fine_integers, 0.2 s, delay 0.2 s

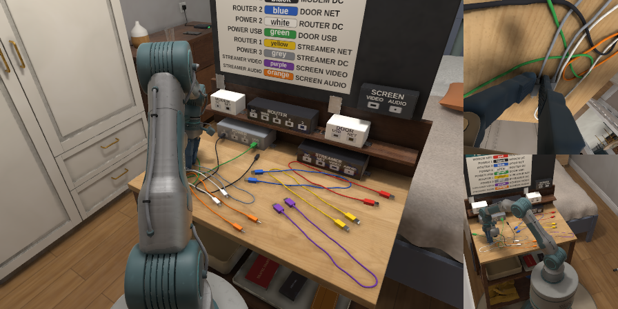R 510 270 12, -30 4 -95, -95 -10 29, 10. Base. Camera -217 -268 645, 74 37 -56, 42 -91 -5
51037,27014,1238,21732,-19827,-3685,1049,0,0,0

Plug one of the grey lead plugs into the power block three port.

50954,27192,1638,21763,-19833,-3766,654,-1,-3,-1
